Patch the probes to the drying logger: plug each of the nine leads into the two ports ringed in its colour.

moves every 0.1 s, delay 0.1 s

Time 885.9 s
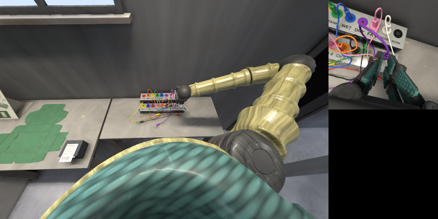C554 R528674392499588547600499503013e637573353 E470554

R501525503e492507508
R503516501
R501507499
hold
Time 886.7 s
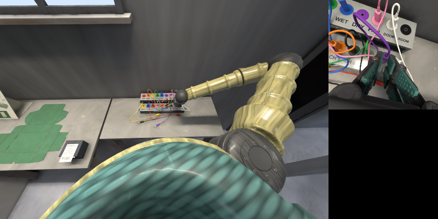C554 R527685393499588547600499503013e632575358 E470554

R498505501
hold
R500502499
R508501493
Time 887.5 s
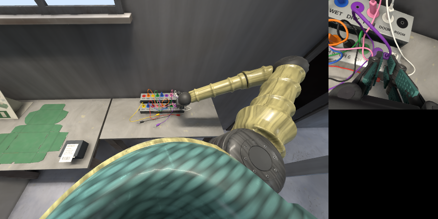C554 R532686389499588547600499503013e638576353 E470554

R487495509
R478497515
R479500515
R488502509
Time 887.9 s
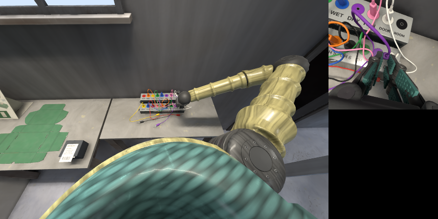C554 R530685391500588547600499503013e635575355 E470554

R496502502
R500505499
R500509499
R500509500
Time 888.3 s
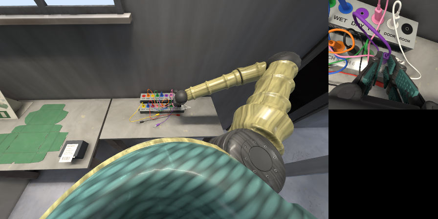C554 R527686394499588547600499503013e630574359 E470554

hold
hold
R501503501
R501497501e503502497
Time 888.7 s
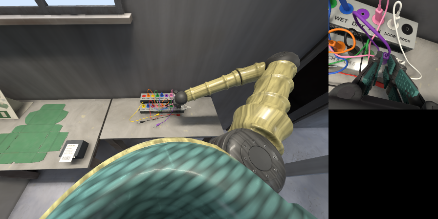C554 R527687394499587549600499503013e630575360 E470554

R500494499499500499500
R500493496500500499500
R500498496
R499503499
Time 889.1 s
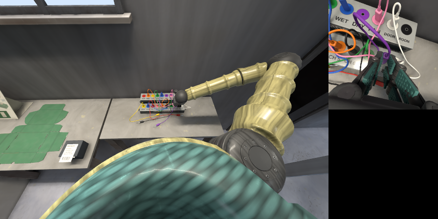C554 R527685393500588547600499503013e631575358 E470554

R499508500
R500510500
R500507499
R500502499
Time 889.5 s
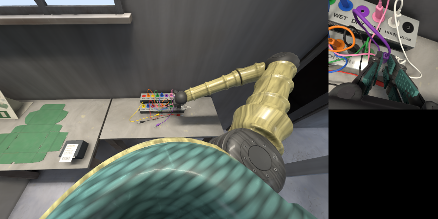C554 R527688392500588547600498503013e630575360 E470554

hold
hold
R500501499495501499500
R500501500489500499500
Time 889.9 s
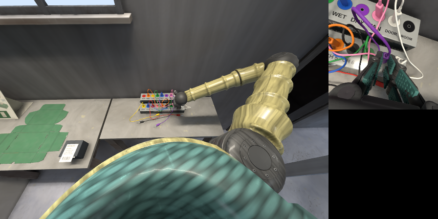C554 R527688393500588548600499503013e630575360 E470554

R500501500487500499500
R500503499487500499500
R500509498
R500515499496500500500
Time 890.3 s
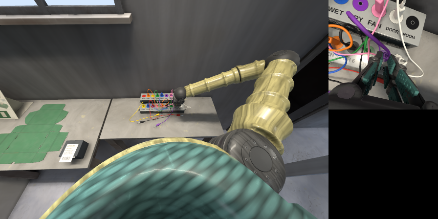C554 R527689393501594533600498503013e629573361 E470554

R500517499
R500520499
R501516499
Re498505502
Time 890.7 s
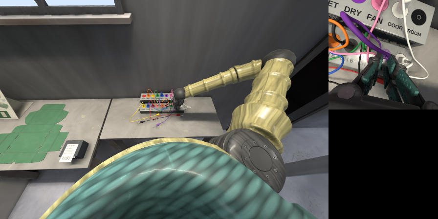C554 R527693394501595532600498503014e627574363 E470554

hold
hold
R501505498
R501501498497500500510
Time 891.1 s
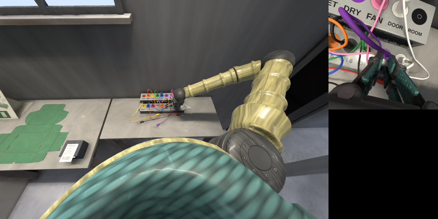C554 R527694394501595532600498503013e627574363 E470554

hold
R500499500
hold
R499499498
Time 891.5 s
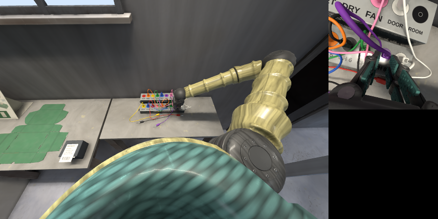C554 R527694393501595530600498503023e627574362 E470554

R499498490
R500497480
R501496475
R500494476
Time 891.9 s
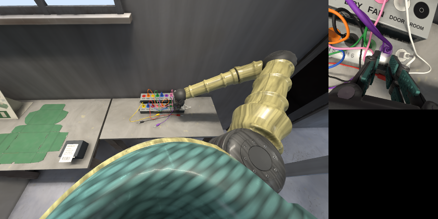C554 R527693388501595530600498503023e628574361 E470554

R499486482
R500479489500500499540
R500474492500500499540
R499474492499501500540
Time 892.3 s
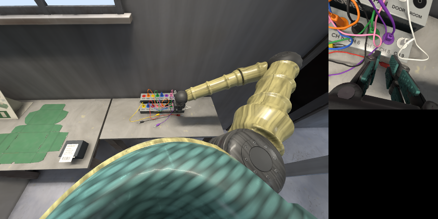C554 R527687381501595530600498503024e632574358 E470554

R496479493495503503539
R493484493492506505500
R489488492489508506500e503500497
R485490490487509507500
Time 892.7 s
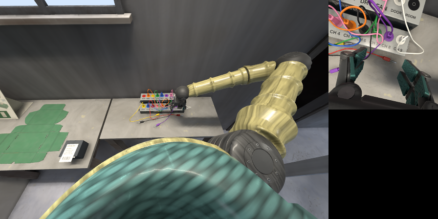C554 R526678378499597524600502498081e636572354 E470554

R483493489486509507500
R482495489486509508500
R482497489486509508500
R482498490486509508500
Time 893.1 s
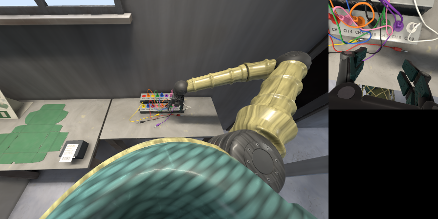C554 R519675373490599505598511483081e635572355 E470554

R482499490486509508500
R482500490486509508500
R483502490486510508500
R484503491486510507500
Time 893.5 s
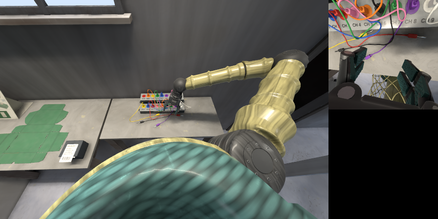C554 R511674369478597487593516467081e633571357 E470554

R484503491486509508500
R483504491487509508500
R484505492487509508500
R485505492486509508500
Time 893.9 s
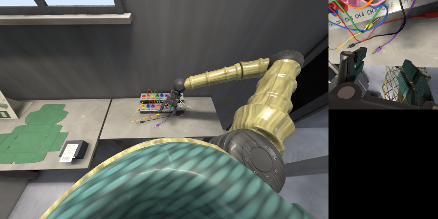C554 R504676365465589472585518450081e631573359 E470554

R486507492486509508500
R486508492487510508500
R486509493487510508500
R486509492486509508500
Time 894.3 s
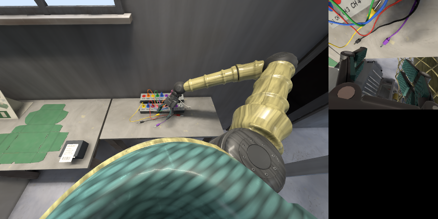C554 R498678362450577461575515435081e629576360 E470554

R487510493486509508500
R488512493487509508500
R489514494487510508500
R491515494487510508500
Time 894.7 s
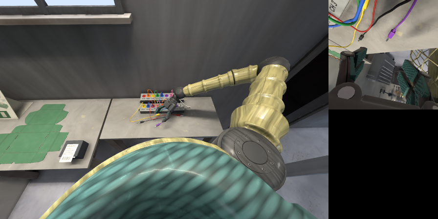C554 R492683359436562454563508423081e627582362 E470554

R494515496489508506500
R496514498492506505500
R498508499
hold
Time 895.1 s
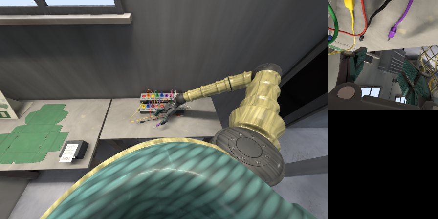C554 R489689357426548453553500415081e626590362 E470554

R500500499500500500500
hold
R499502499500500500460
R500509499500499500460
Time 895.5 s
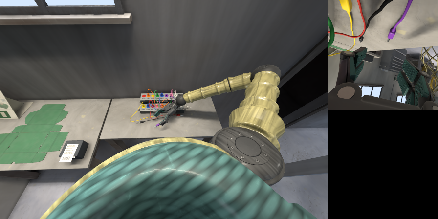C554 R489690357425547454552500415081e626591362 E470554

R500518498500499500460e496514501
R500525498500499500466e496519500
R500528498e495523499
R500522499500499500500e496518499
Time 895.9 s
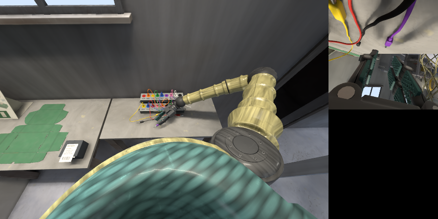C554 R489697357425547452554500416029e625596362 E470554

R500515499e497513499
R500508499
R500504500
R500502500
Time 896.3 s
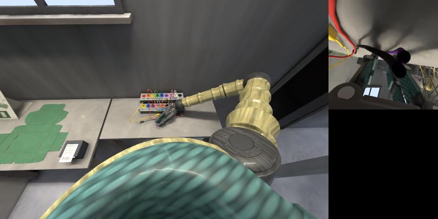C554 R489704356426546451555500416029e623602362 E470554

hold
hold
R500502500501500499490
R500502500501500499490
R500502500501500500490
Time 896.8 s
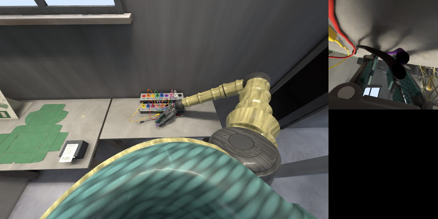C554 R489704357426546451555499416028e623602362 E470554

R499502501500500500480
hold
hold
R500494500502500499500
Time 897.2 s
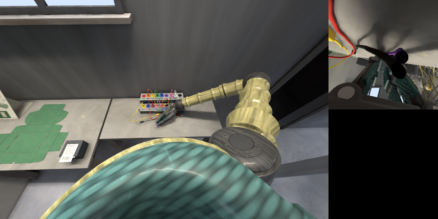C554 R489704357426546451555499416013e623602362 E470554

R501479500504499497500
R504466499508498495500
R509462497511496492500e518474490
R515464497513494490500
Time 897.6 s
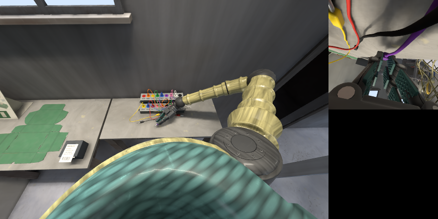C554 R490696356429553453556502417013e626595361 E470554

R522469498514494489500
R524472503514494488500
R522474510513494488500
R517474517514493488500
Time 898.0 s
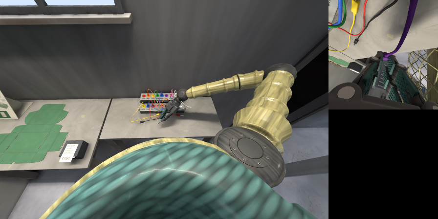C554 R498682356442572461563509423013e635584354 E470554

R512476523514493489500
R507478527514494489500
R503478529514494488500
R500480530514494488500
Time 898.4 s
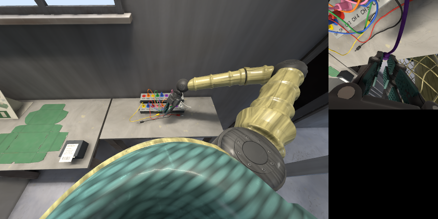C554 R504672366458587473572514432013e637579353 E470554

R499482531514494488500
R499484533514494488500
R499486533514494489500
R499489534514494489500
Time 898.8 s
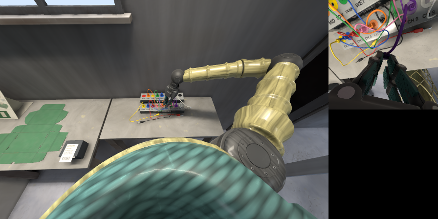C554 R505664380476596490580514442013e631575359 E470554

R498492535515494488500
R497495536515494488500
R497498537515494488500
R498502537514494488500
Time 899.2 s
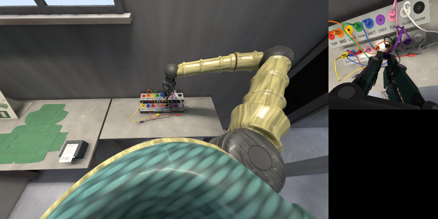C554 R504660395492599509587512452013e623571366 E470554

R497506536514494489500
R497514534515494489500
R498522530515494488500e472505517
R499527522513495489500e474511515
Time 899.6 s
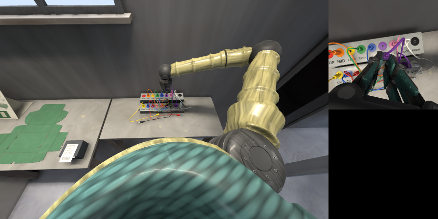C554 R503663411506595530592506462013e612569373 E470554

R499528511510496492500
R499522503506497496500
R500511500
hold
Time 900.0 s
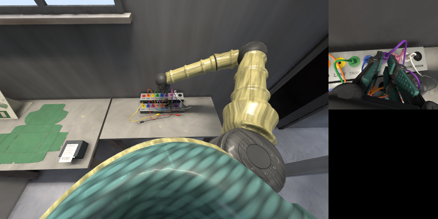C554 R503674417514589544595501468013e604572377 E470554

R500500499500500499500
hold
hold
R499505499
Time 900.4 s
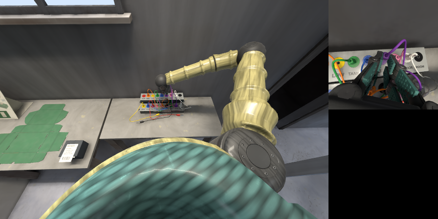C554 R503674417515588545595500468013e603572378 E470554

R499511498499500500500
R500513499
R500512500
hold
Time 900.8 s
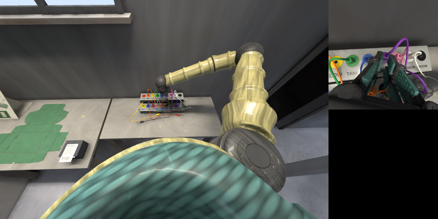C554 R503678417515589544595500468013e602574379 E470554

R500501499
hold
hold
R500500500494500501500
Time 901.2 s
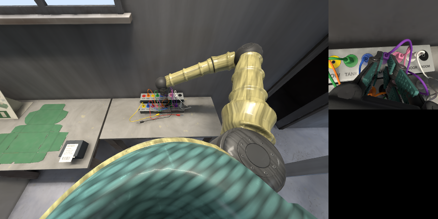C554 R503680417515589544595500468013e602574379 E470554

R500501500487500503500
R500501500484500505500
R499503499485500505500
R499509499491500503500
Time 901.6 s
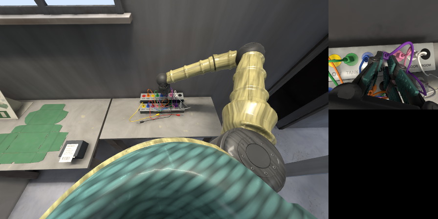C554 R503680417511595531595499468014e603573378 E470554

R499516499
R500519499498500501500e497510502
R500521499e497511501
R500517500e498507501
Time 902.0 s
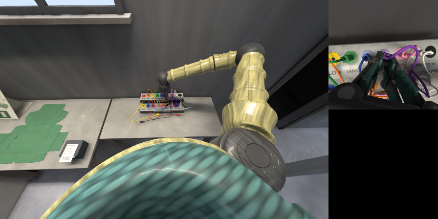C554 R503683418509597524595499468013e603574379 E470554

Re498504501
hold
hold
R501506500
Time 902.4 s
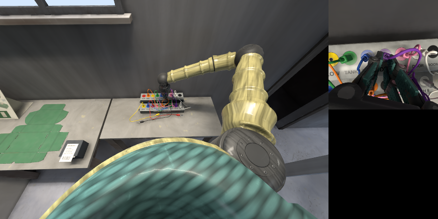C554 R503684418509596525595500468013e603575379 E470554

R501501500497499500510
R500500500
hold
hold
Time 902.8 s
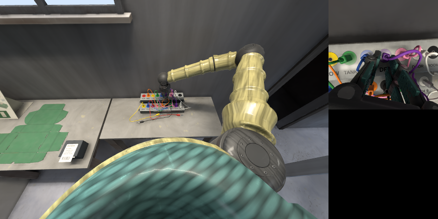C554 R503684417509597523595499468023e603575378 E470554

R499499497
R497497489
R494492482
R494479483
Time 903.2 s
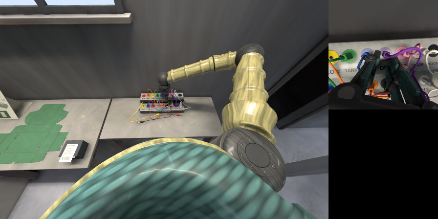C554 R503684415509597522595499468023e603575378 E470554

R495468487e508490496
R496462489e509491495
R496464490499501501540
R492472490496504504540
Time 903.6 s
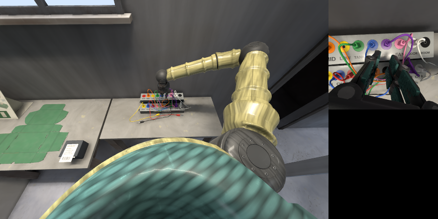C554 R501672409508597523595499468023e606571377 E470554

R488481487493506507540
R482487483491508510534
R479492479490510511500
R477497478489510512500
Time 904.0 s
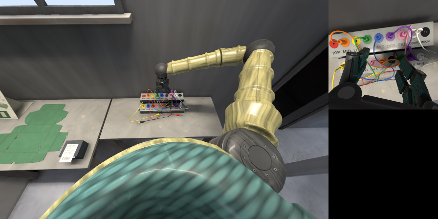C554 R495662403500599514592505460078e609569375 E470554

R476500478489510513500
R478502479489510513500
R478504479488510513500e504511498
R478506480489510512500e504515499
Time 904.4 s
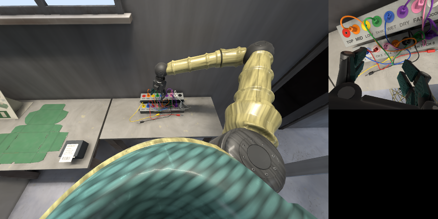C554 R486662394483599499582514445080e609571375 E470554

R478508480489510512500e505514498
R479509480489510513500
R480510480489510513500
R480511481489510513500
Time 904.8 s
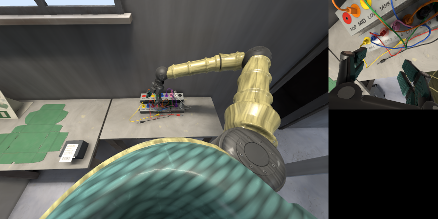C554 R476665385465593487570517431080e610576374 E470554

R480512481489510513500
R481514481489510513500
R482516481489510513500
R483516482489511513500
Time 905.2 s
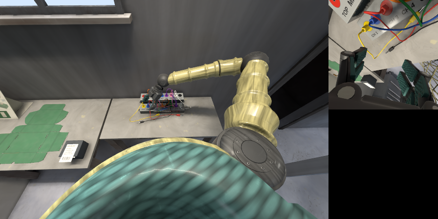C554 R468670377446582480556516419080e611582373 E470554

R483517482489510513500
R484519483489510513500
R484521484489510513500
R485522484489510513500
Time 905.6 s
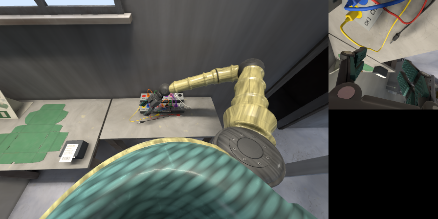C554 R460677370429567477540511409080e611591372 E470554

R487524485490510512500
R491524489492509510500
R494521492494507507500
R497513495497504504500
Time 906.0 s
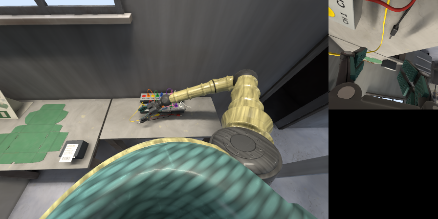C554 R455686364416551479525502403080e612605369 E470554

R499505499499501502500
hold
hold
hold
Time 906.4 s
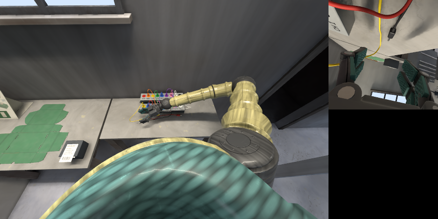C554 R454690363414547480522500403080e613612366 E470554

hold
R499499499
R499499498
hold
hold
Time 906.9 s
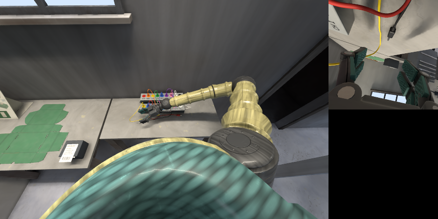C554 R454690363414547480522500402080e613611367 E470554

hold
R500510499500499500460
R500520499500499500460
R500527498500499500460
R500528499501498500474
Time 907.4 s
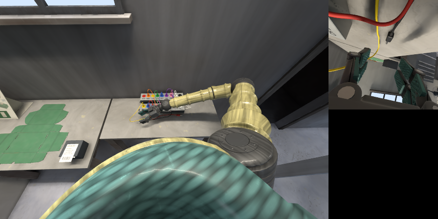C554 R454694363414547479523500403055e612615366 E470554

R500522499
R500515500
R499508500
R499505500
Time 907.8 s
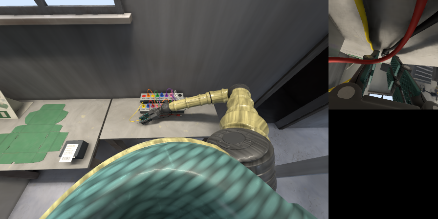C554 R454704362414547478525500403029e611623363 E470554

hold
hold
R501501500500500499500
R502500500
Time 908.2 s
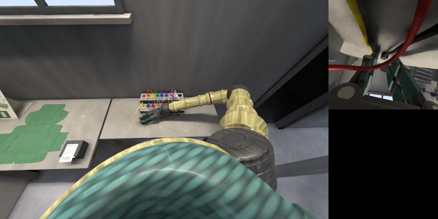C554 R454704363414546478525500403029e611624363 E470554

hold
R502500500
R501500500500500500471
hold
